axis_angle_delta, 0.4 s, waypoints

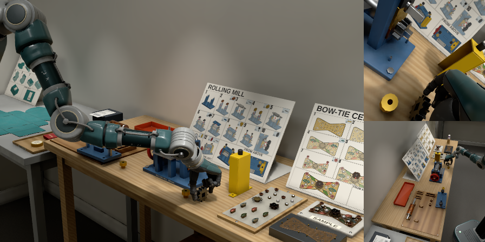R 65 -701 20, 0 0 -100, 80 -60 0, 37, tips 15 11 124, 15 83 125, 6 43 74, -10 40 66, -22 39 59. Base. Camera -1207 -813 648, 95 13 -29, 14 -99 0

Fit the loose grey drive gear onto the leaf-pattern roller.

position: 0.0 0.0 0.0; gripper: 2.7; thumb: 0.0 0.5 0.0; index: 0.0 -0.7 0.0; middle: 0.0 0.0 0.0; ring: 0.0 0.0 0.0; little: 0.0 0.0 0.0
base: 0.0 0.0 0.0
